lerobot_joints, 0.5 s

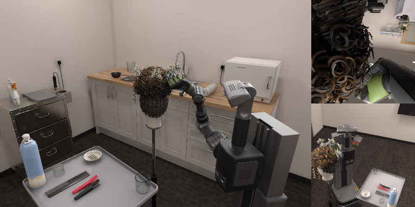R joints 144 105 105 129 -106 -33 -92, 326 -294 1336, 53 -36 77, 63 78 -7, 11, tips 16 31 113, 19 67 113, 6 50 71, -12 46 63, -26 44 58. Torso joints 604. Camera 575 769 1601, -16 -92 -37, -99 17 0
{"j1.pos": 144.4, "j2.pos": 104.6, "j3.pos": 104.8, "j4.pos": 129.0, "j5.pos": -105.9, "j6.pos": -33.0, "j7.pos": -92.0, "grip.pos": 14, "thumb_x.pos": 16.1, "thumb_y.pos": 30.8, "thumb_z.pos": 113.1, "index_x.pos": 18.6, "index_y.pos": 66.8, "index_z.pos": 112.8, "middle_x.pos": 6.3, "middle_y.pos": 49.9, "middle_z.pos": 70.6, "ring_x.pos": -11.8, "ring_y.pos": 46.0, "ring_z.pos": 63.3, "little_x.pos": -26.0, "little_y.pos": 43.9, "little_z.pos": 57.9, "t1.pos": 604.1}

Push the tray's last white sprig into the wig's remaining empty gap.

{"j1.pos": 150.3, "j2.pos": 114.0, "j3.pos": 110.5, "j4.pos": 136.6, "j5.pos": -83.0, "j6.pos": -41.2, "j7.pos": -107.7, "grip.pos": 18, "thumb_x.pos": 16.0, "thumb_y.pos": 27.3, "thumb_z.pos": 113.1, "index_x.pos": 17.6, "index_y.pos": 73.6, "index_z.pos": 112.8, "middle_x.pos": 6.4, "middle_y.pos": 50.0, "middle_z.pos": 70.7, "ring_x.pos": -11.8, "ring_y.pos": 45.9, "ring_z.pos": 63.4, "little_x.pos": -26.0, "little_y.pos": 43.9, "little_z.pos": 58.0, "t1.pos": 604.1}
